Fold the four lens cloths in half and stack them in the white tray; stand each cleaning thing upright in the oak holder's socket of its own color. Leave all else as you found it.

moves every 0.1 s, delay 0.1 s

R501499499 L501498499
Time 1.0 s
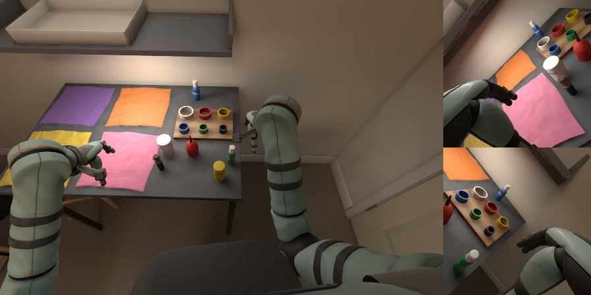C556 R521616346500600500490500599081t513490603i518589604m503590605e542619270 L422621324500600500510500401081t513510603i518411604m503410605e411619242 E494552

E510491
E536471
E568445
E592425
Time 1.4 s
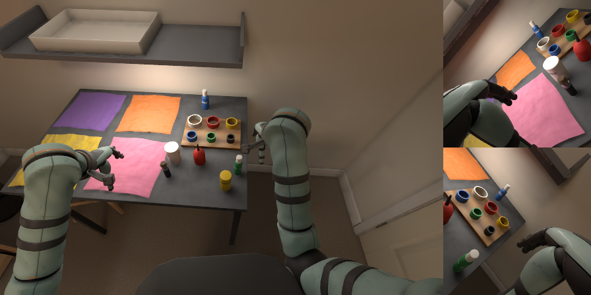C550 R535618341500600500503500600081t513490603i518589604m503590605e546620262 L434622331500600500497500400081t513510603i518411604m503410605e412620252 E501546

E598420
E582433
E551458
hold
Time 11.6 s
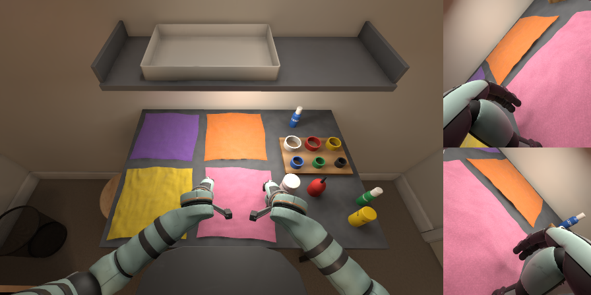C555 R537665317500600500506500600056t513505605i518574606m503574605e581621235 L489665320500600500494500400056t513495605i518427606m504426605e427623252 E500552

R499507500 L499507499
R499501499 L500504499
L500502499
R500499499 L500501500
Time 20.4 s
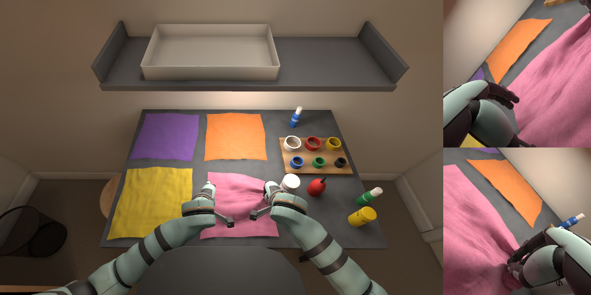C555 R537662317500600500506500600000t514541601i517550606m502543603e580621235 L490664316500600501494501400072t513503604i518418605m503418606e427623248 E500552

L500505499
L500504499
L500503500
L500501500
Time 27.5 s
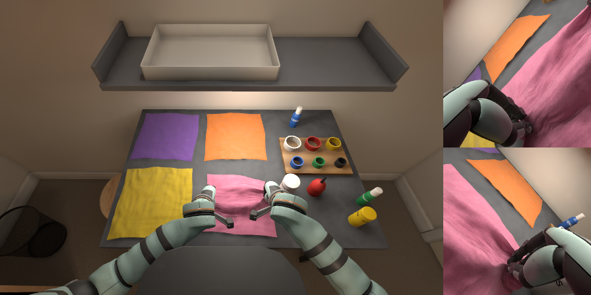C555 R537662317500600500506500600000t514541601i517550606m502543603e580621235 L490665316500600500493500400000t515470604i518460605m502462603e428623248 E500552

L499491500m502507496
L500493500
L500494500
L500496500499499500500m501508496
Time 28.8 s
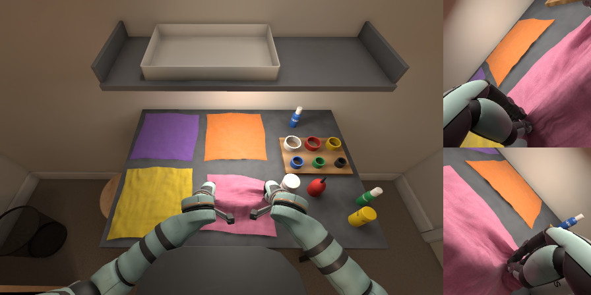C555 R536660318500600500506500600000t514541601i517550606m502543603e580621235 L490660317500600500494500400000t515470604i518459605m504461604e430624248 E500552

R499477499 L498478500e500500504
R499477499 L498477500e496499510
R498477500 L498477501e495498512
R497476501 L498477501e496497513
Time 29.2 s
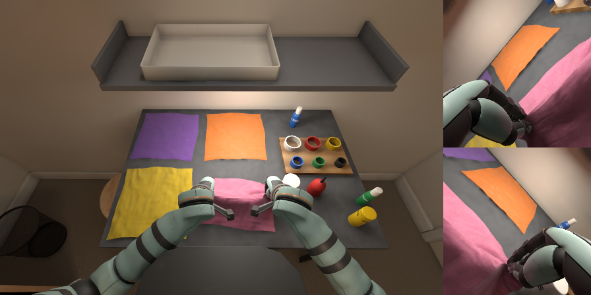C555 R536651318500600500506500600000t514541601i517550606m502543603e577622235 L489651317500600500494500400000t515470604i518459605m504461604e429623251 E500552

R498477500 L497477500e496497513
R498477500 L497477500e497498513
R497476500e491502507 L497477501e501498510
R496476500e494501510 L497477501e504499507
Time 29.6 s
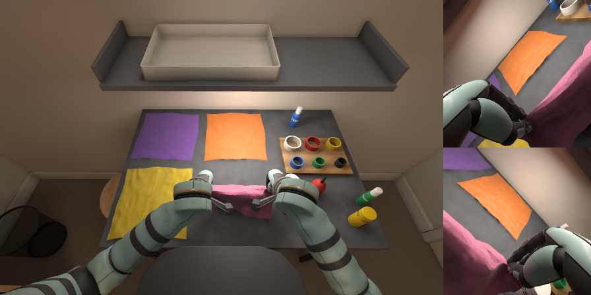C555 R535640318500600500506500600000t514541601i517550606m502543603e573623238 L488640318500600500494500400000t515470604i518459605m504461604e428622256 E500552

R496477500500499500500e497500513 L496477501500499500500e503498509
R496478500500498500500e499500515 L495477501e502498511
R496477500e499500517 L495477501500498500500e502497512
R495477501500499499500e498499518 L495477502501498500500e505498509
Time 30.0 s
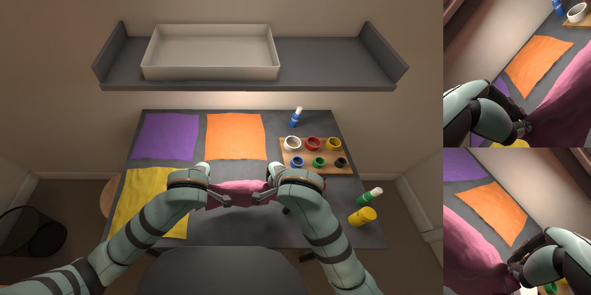C555 R533630318500600500504500600000t514541601i517550606m502543603e572623244 L486630318500600500496500400000t515470604i518459605m504461604e429621261 E500552

R495479501500498499500e497499518 L495479502e510500504
R495482500500498500500e499498516 L496482501500498500500e513501501
R496485499e500498513 L496485500
R497489499500499500500e500498510 L498489499
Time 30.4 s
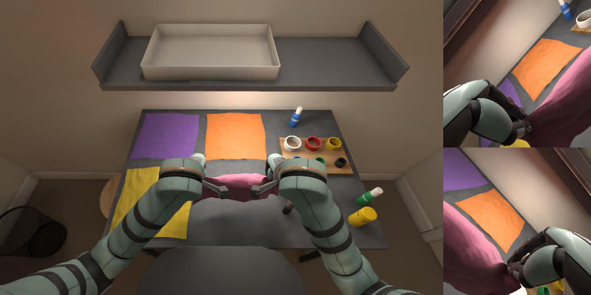C555 R531623319500600500502500600000t514541601i517550606m502543603e571622251 L484622319501600500498500400000t515470604i518459605m504461604e434621261 E500552

R498493500e500499506 L499494499
Re500500503
hold
hold
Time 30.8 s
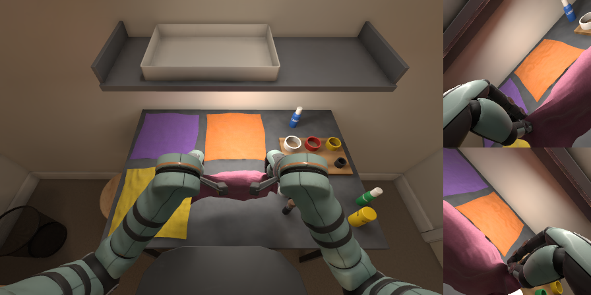C555 R531621319500600500501500600000t514541601i517550606m502543603e571622253 L484621319500600500498500400000t515470604i518459605m504461604e435621261 E500552

L500498499
hold
hold
hold
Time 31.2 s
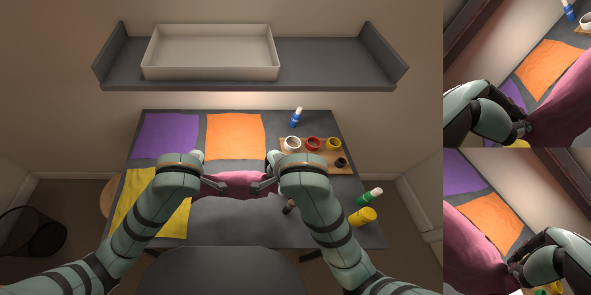C555 R531621319500600500501500600000t514541601i517550606m502543603e571622253 L484621319500600500498500400000t515470604i518459605m504461604e435621261 E500552

hold
hold
hold
hold
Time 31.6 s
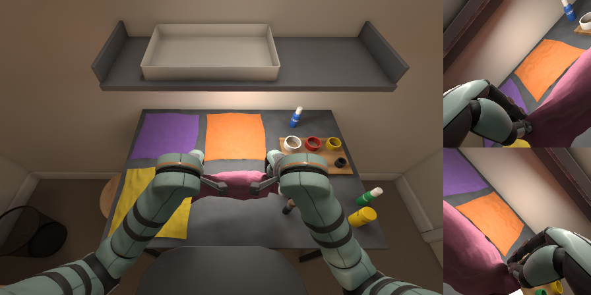C555 R531621319500600500501500600000t514541601i517550606m502543603e571622253 L484621319500600500498500400000t515470604i518459605m504461604e435621261 E500552

hold
hold
hold
hold
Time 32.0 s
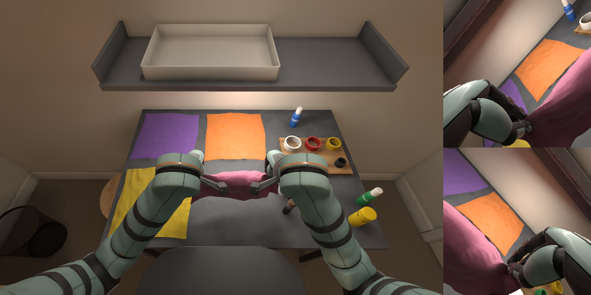C555 R531621319500600500501500600000t514541601i517550606m502543603e571622253 L484621319500600500498500400000t515470604i518459605m504461604e435621261 E500552

hold
Le490497510
Le476490524
Le469484533
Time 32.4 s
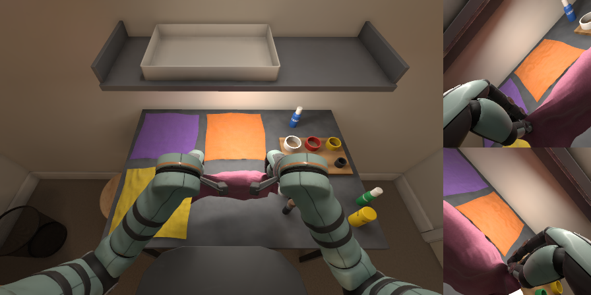C555 R531621319500600500501500600000t514541601i517550606m502543603e571622253 L484621319500600500498500400000t515470604i518459605m504461604e430619266 E500552

L499498500500500500500e468478536
Le469473538
L500498499e471467540
Le475461541
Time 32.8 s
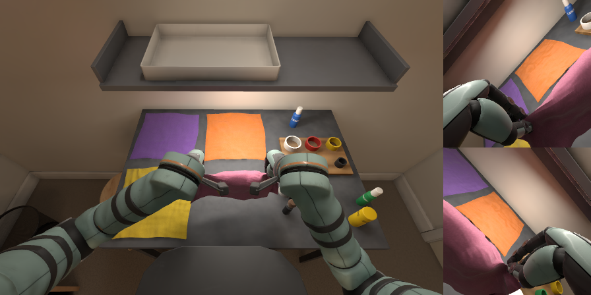C555 R531621319500600500501500600000t514541601i517550606m502543603e571622253 L484621319500600501498501400000t515470604i518459605m504461604e417608283 E500552

Le479455541
Le484451539
Le490448537
Re507498504 Le495453530
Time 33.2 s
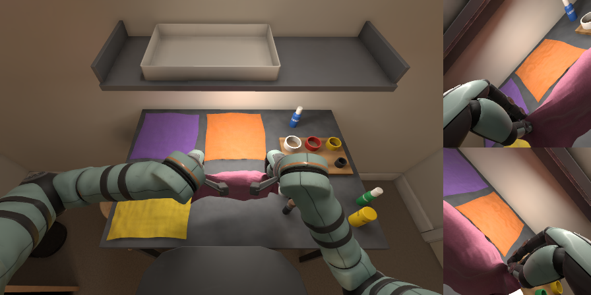C555 R531621319500600500501500600000t514541601i517550606m502543603e571622253 L484621319500600501498501400000t515470604i518459605m504461604e410587300 E500552

Re524491515 L500498499i496522487e498473516
Re539483527 Le500491505
Re544476533
R500499499e542470535
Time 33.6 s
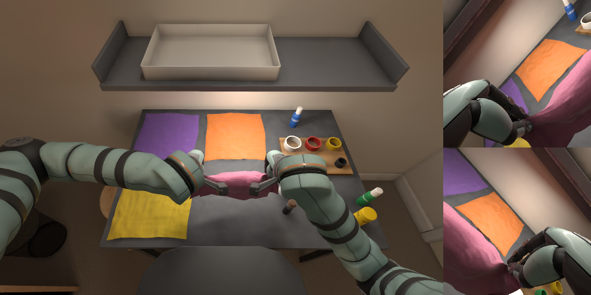C555 R531621319501600501501499600000t514541601i517550606m502543603e585615263 L484621319500600500498500400000t516469604i519459605m504463603e409580304 E500552

Re539464537
Re535459538
Re529455538
Re523451537
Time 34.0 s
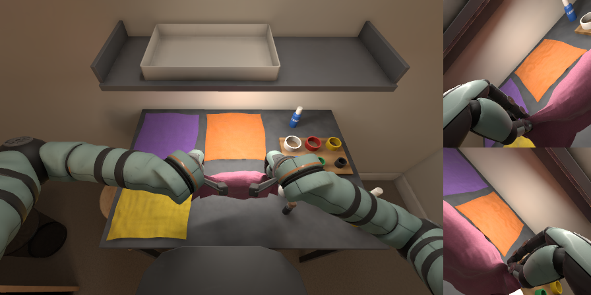C555 R531621319501600501502499600000t514541601i517550606m502543603e600598279 L484621319500600500498500400000t516468604i519458605m504464603e409580304 E500552

Re517450535
R500497499e510451531
R499492500501500500500e504465522 L498493500502500500500
R497485502503500500500e499483512 L496486501504500500500
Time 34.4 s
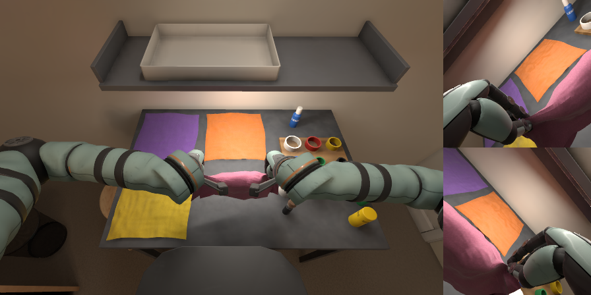C555 R531620319500600502502498600000t514541601i517550606m502543603e605579291 L484620319500600501498501400000t516468604i519458605m504464603e409579304 E500552

R494476503506500500500e495491511 L494476503507499500500
R491468505509500501500 L493467506509499500500
R491464507510500500500 L492464508510500500500
R491463508509499500500e486505508 L491463508509500500500
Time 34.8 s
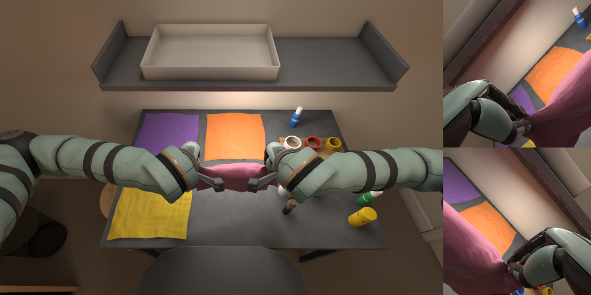C555 R528610321500599512502488599000t514541601i517550606m502543603e601575297 L481609322500599512499512401000t516468604i519458605m504465603e407573306 E500552

R491464509508499500500e481526499 L491464508508500501500
R492464509507500500500e479521503 L492464509507499501500
R493464509506501500500m502493497e484494513 L493463510506499500500
R492464509505500500500e491467522 L493464510505500500500
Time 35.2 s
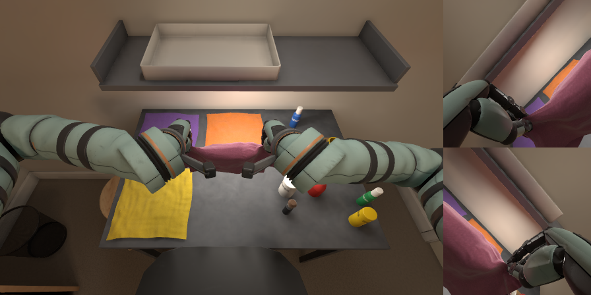C555 R525594326500597523501477597000t514541601i517550606m502543603e594579300 L477593327500597523499523403000t516468604i519458605m504465602e404562308 E500552

R491463510505500500500e496450524 L492464510505500500500
R492464510504500500500m500492496e497445519 L492464510504500500500
R493463510504500500500e497447513 L493463510504500500500
R493463510504500500500e496451509 L493464510504500500500
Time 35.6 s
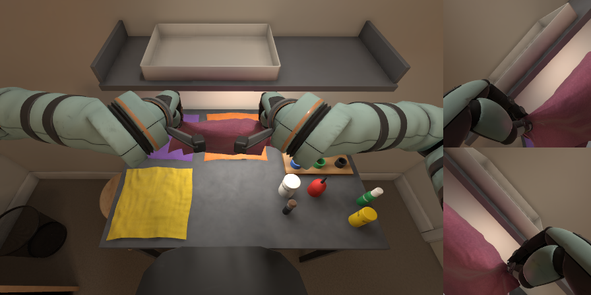C555 R521578331500596529501471596000t514541601i517550606m503543604e593556309 L474578332500596530499530404000t516468604i519458606m504465602e400552308 E500552

R493464511503500500500t503519489e495462506 L493464511503500500500
R493464512502500500500i500478490e493475504 L493464513502500500500
R494464514502500500500e493483503 L494465514502500500500
R495465515e492488503 L495466515
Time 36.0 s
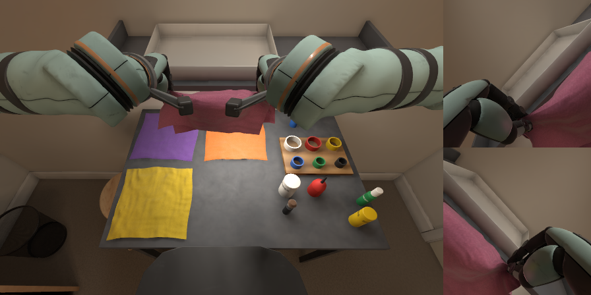C555 R518561338500594533501467594000t514541601i517550606m503542604e590542311 L471561339500594533499533406000t516468604i519458606m504465602e398544306 E500552

R495466517 L496466518
R496467520 L496467520501500500500
R497469522 L497468521
R498471523t503520489 L497471523
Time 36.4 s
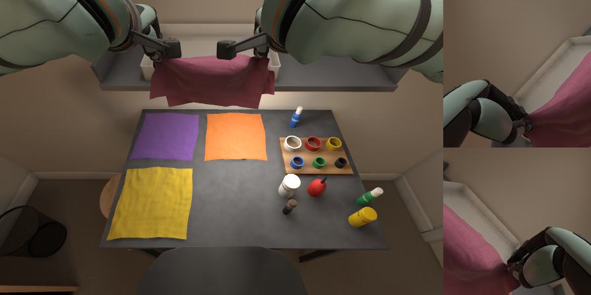C555 R516548346500594533501467594000t514541601i517550606m503542604e586537312 L469548347500594534499534406000t516468604i519458605m504465602e399539307 E500552

R498475522e488503505 L498475522
R499479519 L499479519
R499485514i500477490 L500484515
R500489509 L500489509
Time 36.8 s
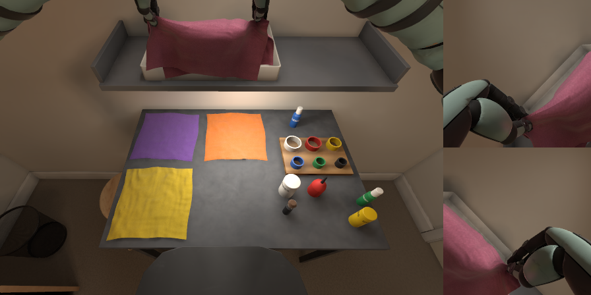C555 R515538357501594533501467594000t514541601i517550606m503542604e582536314 L468537357500594534499534406000t516468604i519458605m504465602e402537308 E500552

R500493504i500477489 L500494503e505504503
Rt503521488m502492496
R500498498501500500500 L500498499
Rm501491495
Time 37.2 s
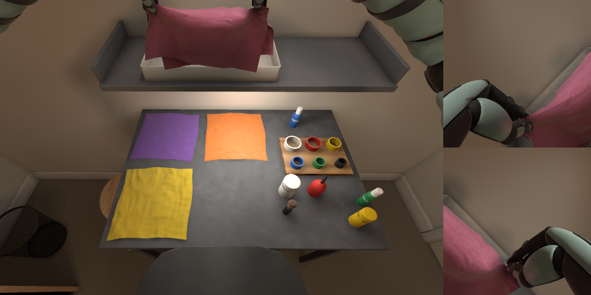C555 R515536358500594534501466594000t514540602i517549606m505543605e581537314 L468536359500594534499534406000t516468604i519458605m504465602e403538309 E500552

Ri499477489
hold
R501499498
hold
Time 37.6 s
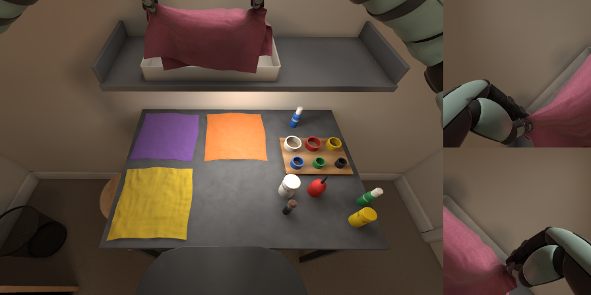C555 R515536358500594534501466594000t516540602i519549606m507543605e581537314 L468536359500594534499534406000t516468604i519458605m504465602e403538309 E500552

hold
hold
hold
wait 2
R500498502 L501498502
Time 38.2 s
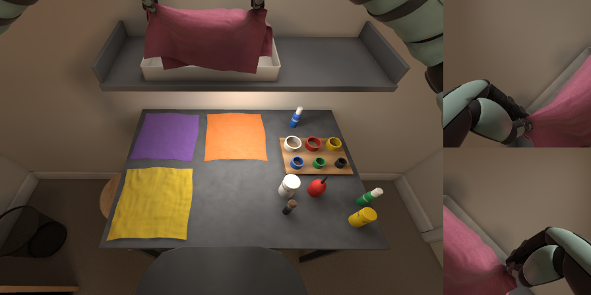C555 R515536358500594534501466594000t516540602i519549606m507543605e581537314 L468536359500594534499534406000t516468604i519458606m504465602e403538309 E500552

R500499507 L501499507
R501499513 L501499513
R501499519 L501499518i495523487
R500500521 L501499520
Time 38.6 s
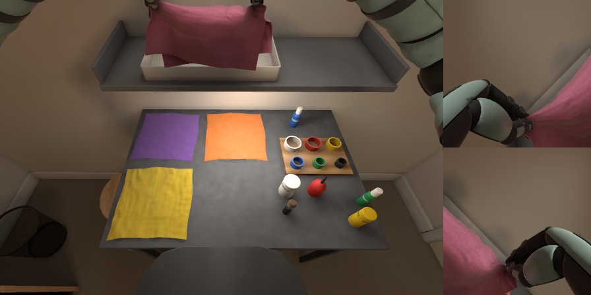C555 R515536364501594534501466594000t516540602i519549606m507543605e579539315 L468536365500594534499534406000t516468604i519458606m504465602e405540311 E500552

R500500520 L501500520
R501499519 L501500519
R501500518 L501501519
R500503518 L501503518
